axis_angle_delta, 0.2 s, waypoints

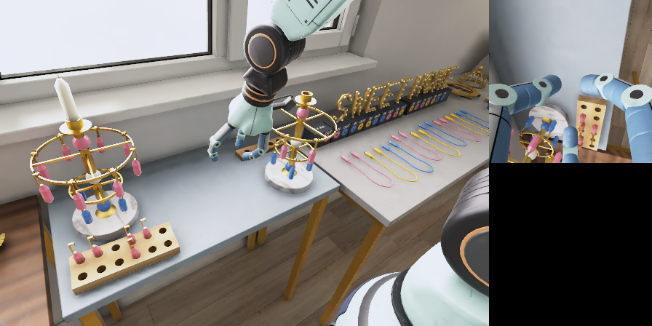R 396 78 215, 27 2 -96, -81 54 -22, 49, tips 0 -19 147, 16 10 147, -51 30 147. Base. Camera -16 363 574, 63 -46 -62, -54 -84 7

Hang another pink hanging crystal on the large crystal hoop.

position: -0.5 5.5 -2.1; rotation: -0.18 0.00 0.98 19.3; gripper: 4.9; thumb: 0.0 0.0 0.0; index: 0.0 0.0 0.0; middle: 0.0 0.0 0.0
